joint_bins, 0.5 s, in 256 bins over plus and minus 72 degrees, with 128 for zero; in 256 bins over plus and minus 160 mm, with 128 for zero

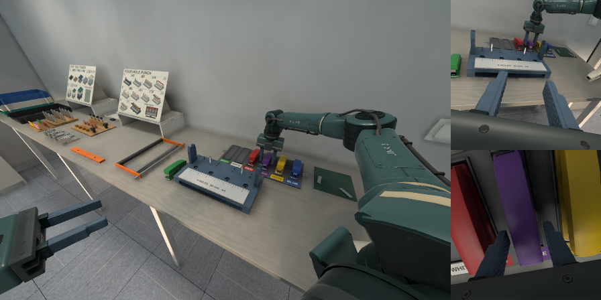R joints 96 60 -113 64 -78 77 -123, 509 -500 905, -1 2 -100, -83 -55 0, 45. L joints 43 71 -52 129 -47 26 -59, 390 92 1070, 25 -95 -18, -97 -26 1, 48. Torso joints 395. Base. Camera 107 -44 1342, 72 -41 -55, -49 -87 0

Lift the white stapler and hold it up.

133 130 129 131 126 132 129 116 128 128 128 128 128 128 128 110 128 128 128 128
